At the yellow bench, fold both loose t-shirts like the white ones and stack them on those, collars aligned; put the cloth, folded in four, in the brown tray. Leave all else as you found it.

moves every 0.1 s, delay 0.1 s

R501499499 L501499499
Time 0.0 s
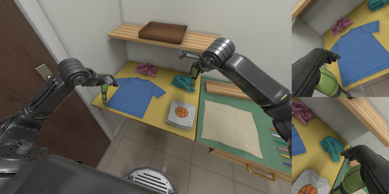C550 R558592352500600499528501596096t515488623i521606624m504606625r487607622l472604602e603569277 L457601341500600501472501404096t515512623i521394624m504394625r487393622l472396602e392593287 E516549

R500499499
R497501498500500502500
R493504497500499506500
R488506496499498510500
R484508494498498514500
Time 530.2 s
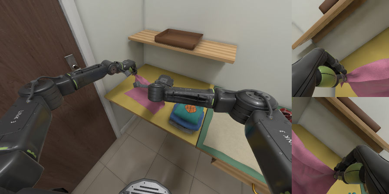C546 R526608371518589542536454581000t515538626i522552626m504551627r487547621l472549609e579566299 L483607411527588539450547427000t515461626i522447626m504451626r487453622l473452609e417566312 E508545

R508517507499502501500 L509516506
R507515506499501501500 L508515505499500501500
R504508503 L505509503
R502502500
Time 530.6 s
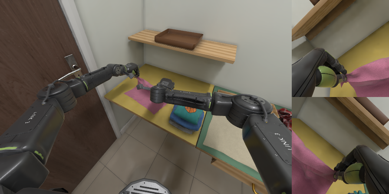C546 R529616374518590540537456581000t515538626i522552626m504551627r487547621l472549609e578570298 L486615415525590536449544426000t515461626i522448626m504451626r487453622l473452609e426572314 E508545

L500498498
hold
hold
hold
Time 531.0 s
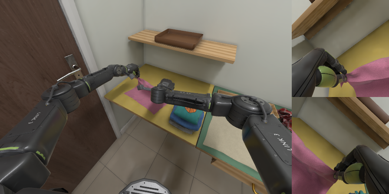C546 R530617374518590540537456582000t515538626i522552626m504551627r487547621l472549609e578571298 L486616415525590536449544426000t515461626i522448626m504451626r487453622l473452609e427572314 E508545

hold
R501499499
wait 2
R498504497497501501500e496499501 L497502495498501502500
R495508494495502502500e492501502 L494507492496502503500
R493508493495502503500 L492509492495502503500
R493509492494502503500 L492509492495501503500
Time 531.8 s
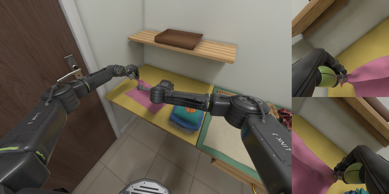C546 R529619373518591537539459583000t515538626i522552626m504551627r487547621l472549609e577571298 L485618414523591533447540426000t515461626i522448626m504451626r487453622l473452609e426573314 E508545

R494509492494501503500 L493508491495501504500
R494509492495501503500 L493508491495502504500
R494510492494501503500 L493508492495501504500
R493510493494500503500 L493509491494500505500
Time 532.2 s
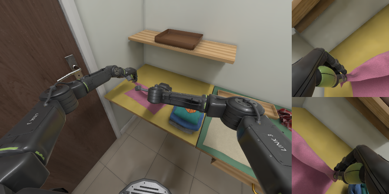C546 R525624370514595528543469585000t515538626i522552626m504551627r487547621l472549609e575573298 L481623411519595525443532424000t515460626i522448626m504451626r487453622l473452609e425573313 E508545

R493510493493500503500 L494509491494500505500
R493510492493500503500 L494510491494500504500e504497503
R493511492493500504500 L494511492494500504500
R494510493494500504500 L494509492495500505500
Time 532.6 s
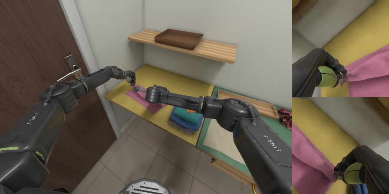C546 R522629367510598518544479587000t515538626i522552626m504551627r487547621l472549609e573576298 L478628407513598516441521422000t515460626i522448626m504451626r487453622l473452609e425572314 E508545

R497505495 L497504494497500503500
hold
R500499499500500500500 L500498499
hold
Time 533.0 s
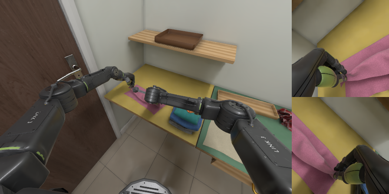C546 R520632365506599513545486588000t515538626i522552626m504551627r487547621l472549609e572577298 L476631405509599511441514421000t515460626i522448626m504451626r487453622l473452609e426571314 E508545

hold
hold
hold
R502499498499499501500 L501499498499502501500
R503499497498497501500 L500499499498503502500
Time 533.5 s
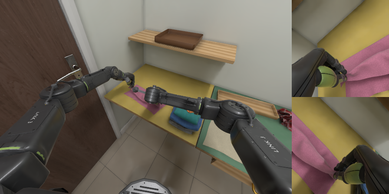C546 R520632365506599512545486588000t515538626i522552626m504551627r487547621l472549609e572577298 L475631405509599511441514421000t515460626i522448626m504451626r487453622l473452609e426571314 E508545

R504499496497497501500 L500499499498503502500
R504499496497497501500e506496500 L500499499498503502500
R503499497497497501500 L500499498498503502500
R502499497498497502500 L500498498498503502500
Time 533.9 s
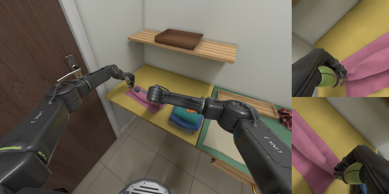C546 R521632364504600509541490591000t515538626i522552626m504551627r487547621l472549609e574576297 L475631405506599508437510423000t515460626i522448626m504451626r487453622l473452609e430572315 E508545

R502499498499498501500 L500498498
hold
hold
hold
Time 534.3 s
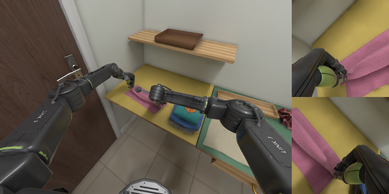C546 R521632363503600507538493592000t515538626i522552626m504551627r487547621l472549609e576576297 L475631405505600506434508425000t515460626i522448626m504451626r487453622l473452609e432571315 E508545

R504493502503500499500 L504493502502500498500
R507488505506500498500 L507488505505500496500
R509486506507500497500 L509485506506500496500
R509486506507500497500 L508486505506500495500
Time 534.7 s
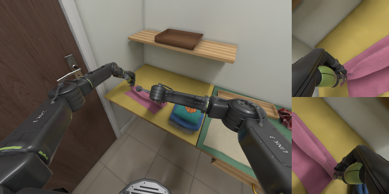C546 R523629365505599512538487591000t515538626i522552626m504551627r487547621l472549609e577575297 L477628407509599510435513425000t515460626i522448626m504451626r487453622l473452609e432571315 E508545

R509486506507500497500 L509485506506500495500
R508487506507500497500 L507487505505500496500
R505492503 L506491502503500497500
L502497499
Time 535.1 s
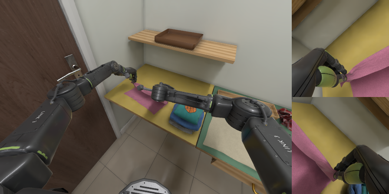C546 R526624368510597522537476590000t515538626i522552626m504551627r487547621l472549609e579573297 L480622411515597518436523427000t515460626i522447626m504451626r487453622l473452609e431571315 E508545

hold
hold
hold
B503498500
B512491500
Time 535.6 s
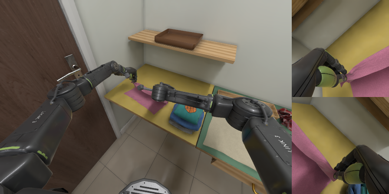C546 R527624369510597522537476590000t515538626i522552626m504551627r487547621l472549609e579573297 L481623411516597518436524427000t515460626i522447626m504451626r487453622l473452609e431572315 E508545

B525482500
B535474500
B539471499
B537473499
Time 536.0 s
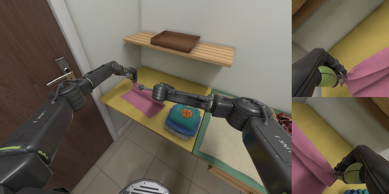C546 R528624369510597522537476590000t515538626i522552626m504551627r487547621l472549609e578573296 L481623411516597518436524427000t515460626i522447626m504451626r487453622l473452609e431572314 E508545

B528479500
R495495495501500500500 B514489500
L495494494
hold
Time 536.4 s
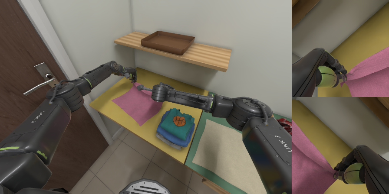C546 R526624367509597522538477590000t515538626i522552626m504551627r487547621l472549609e577572295 L480623410515597517436523427000t515460626i522447626m504451626r487453622l473452609e429571313 E508545

hold
hold
R504502503
hold
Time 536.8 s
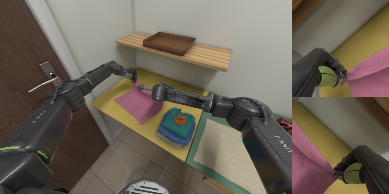C546 R527624369509597522537476590000t515538626i522552626m504551627r487547621l472549609e580573297 L481622411516597518436524427000t515460626i522447626m504451626r487453622l473452609e432572316 E508545

hold
hold
hold
hold
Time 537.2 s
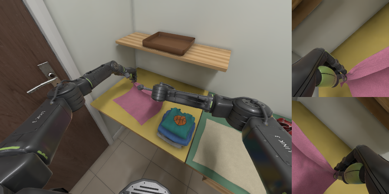C546 R526624369509597522538476590000t515538626i522552626m504551627r487547621l472549609e579573297 L481622411516597518436524427000t515460626i522447626m504451626r487453622l473452609e431572315 E508545

R496501494 L496500493
R491502488499500501500 L491501487499500501500
R488502486 L488502484
R488502486499500500500 L488502484499500501500
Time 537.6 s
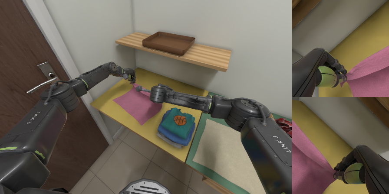C546 R524625366508597521538477590000t515538626i522552626m504551627r487547621l472549609e579574297 L478623408515597517436523427000t515460626i522447626m504451626r487453622l473452609e426572314 E508545

R489503487498500500500 L488502485
R489503487498500501500 L489502486499500501500
R489502487498500501500 L489502487498500502500
R489502487497500501500 L489502487498500502500
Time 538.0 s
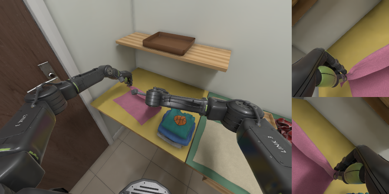C546 R519626360508598519538479590000t515538626i522552626m504551627r487547621l472549609e576575297 L472625402514598516436521426000t515460626i522447626m504451626r487453622l473452609e417571311 E508545

R489502488497500501500 L489502487498500502500
R489503488497500501500e491501502 L489502487497500502500
R488503488497500502500e492500502 L489502487497500502500
R488502488498500502500 L489502487498500502500
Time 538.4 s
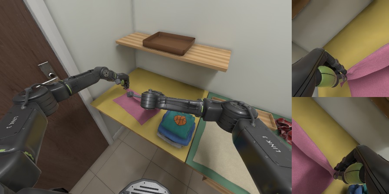C546 R513628355506599514538484591000t515538626i522552626m504551627r487547621l472549609e573577298 L467626397511599512435516425000t515460626i522447626m504451626r487453622l473452609e411570308 E508545

R489504487497500501500 L488504487498500502500
R488506486497500501500 L488505486497500502500e491496496
R487507486497500501500 L488506486497500502500
R488506487497500501500 L488505487498500502500
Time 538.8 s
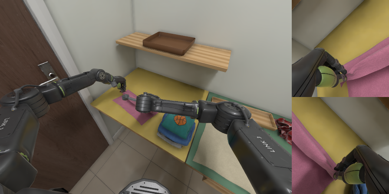C546 R507630349504599510539489592000t515538626i522552626m504551627r487547621l472549609e570578298 L461629391508599508435511425000t515460626i522448626m504451626r487453622l473452609e405569305 E508545

R493503492 L493503491
L498500496499500501500
R501499499
hold
